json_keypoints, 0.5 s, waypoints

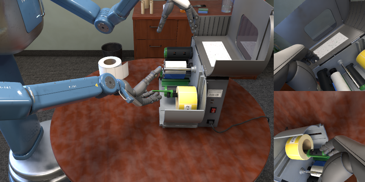R 762 -206 230, 78 61 11, 0 17 -99, 136, tips 21 -17 175, 30 150 176, 6 151 177, -18 152 172, -40 149 145. L 850 35 386, 0 0 -100, -100 0 0, 136, tips 21 15 175, 30 -148 177, 6 -149 178, -18 -150 173, -40 -147 146. Camera 736 -1043 822, -7 80 -60, 100 6 -3
{"right": {"points": [667.5, -279.6, 217.0, 761.4, -219.6, 307.0, 761.7, -192.8, 153.0], "thumb": [21.4, -17.4, 174.6], "index": [30.1, 150.3, 176.2], "middle": [5.9, 150.6, 177.5], "ring": [-18.0, 151.7, 171.9], "little": [-39.6, 148.6, 144.7]}, "left": {"points": [849.9, 35.1, 506.1, 771.5, 35.4, 386.2, 927.8, 35.3, 385.9], "thumb": [21.3, 15.4, 175.3], "index": [29.9, -148.5, 177.0], "middle": [5.7, -149.0, 177.9], "ring": [-17.8, -150.0, 172.6], "little": [-39.9, -147.0, 145.9]}}

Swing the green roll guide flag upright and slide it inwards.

{"right": {"points": [670.1, -275.9, 252.5, 764.1, -216.0, 342.5, 764.3, -189.1, 188.5], "thumb": [22.2, -17.7, 174.1], "index": [30.2, 150.6, 176.6], "middle": [6.0, 150.8, 177.5], "little": [-40.0, 148.2, 145.5]}, "left": {"points": [849.7, 35.2, 506.1, 771.5, 35.4, 386.1, 927.8, 35.3, 386.0]}}
